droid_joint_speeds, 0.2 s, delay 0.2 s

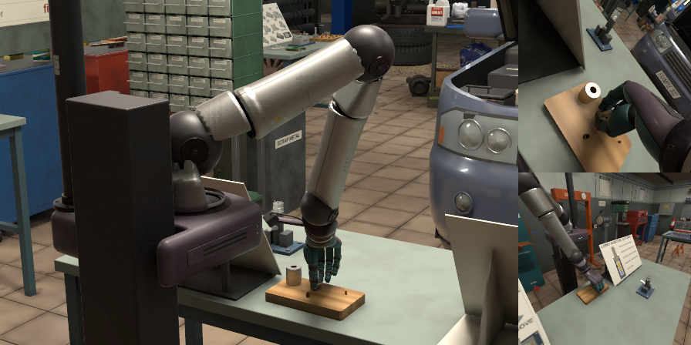R joints 36 67 26 118 -22 -23 -39, 458 17 879, 0 0 -100, 85 53 0, 21, tips 15 26 125, 21 61 126, 4 63 126, -13 61 122, -27 68 110. Torso joints 853. Base. Camera -969 -989 1619, 75 61 -27, 63 -78 -2

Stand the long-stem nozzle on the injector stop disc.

[0.00, 0.00, 0.00, 0.00, 0.00, 0.00, 0.00, 0.95, 0.005, 0.055, -0.004, 0.001, -0.041, -0.009, -0.001, 0.012, -0.002, 0.000, 0.000, 0.000, -0.002, -0.033, 0.000, 0.000, 0.000, 0.000, 0.00]
